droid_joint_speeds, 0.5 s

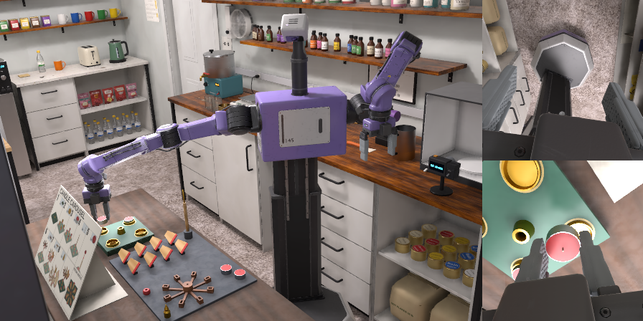R joints 125 111 60 55 -69 -105 -21, 190 -805 106, -1 1 -100, 2 -100 -1, 36. L joints 166 28 29 113 -9 -84 77, 424 183 357, 0 0 -100, 25 -97 0, 94. Torso joints 830. Base. Camera 1908 -370 987, -92 6 -38, 9 99 -7

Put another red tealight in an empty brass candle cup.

[0.08, -0.03, -0.25, -0.21, 0.02, 0.22, -0.24, 0.66, 0.00, 0.00, 0.00, 0.01, 0.00, 0.00, 0.00, 0.00, 0.000, 0.000, 0.000, 0.000]
